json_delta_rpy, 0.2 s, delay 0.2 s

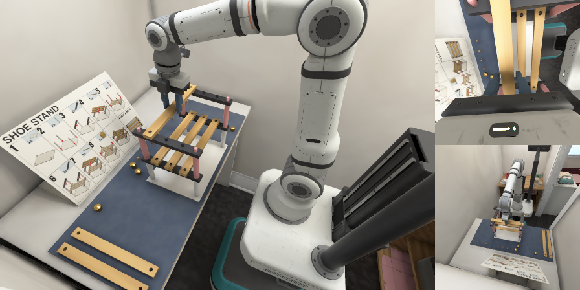R 508 -50 1139, 0 0 -100, -100 2 0, 36. Base. Camera 198 428 1572, 20 -64 -74, -93 -35 6

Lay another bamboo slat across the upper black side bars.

{"arm": {"position": {"x": 0.2, "y": 6.5, "z": 27.6}, "rotation": {"roll": 0.0, "pitch": 0.0, "yaw": -4.3}}}
